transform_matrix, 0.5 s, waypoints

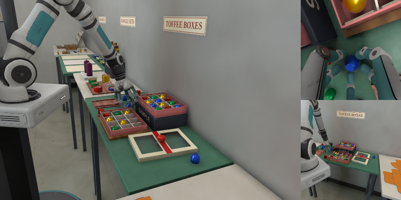R 435 351 23, 30 -6 -95, -65 72 -25, 42, tips 0 -29 147, 27 -9 147, 17 23 147, -17 23 146, -28 -9 147. Base. Camera 631 -783 473, -6 94 -34, 100 8 3
matrix: -0.701 -0.646 0.301 0.435 -0.690 0.722 -0.058 0.351 -0.180 -0.248 -0.952 0.023; gripper: 0.042; thumb: 0.000 -0.029 0.147; index: 0.027 -0.009 0.147; middle: 0.017 0.023 0.147; ring: -0.017 0.023 0.146; little: -0.028 -0.009 0.147
base: 0.000 0.000 0.000

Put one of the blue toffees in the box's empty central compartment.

matrix: -0.701 -0.646 0.301 0.434 -0.690 0.721 -0.058 0.351 -0.180 -0.248 -0.952 0.023; gripper: 0.016; thumb: 0.000 -0.023 0.147; index: 0.020 -0.006 0.146; middle: 0.014 0.019 0.146; ring: -0.013 0.019 0.147; little: -0.021 -0.006 0.146
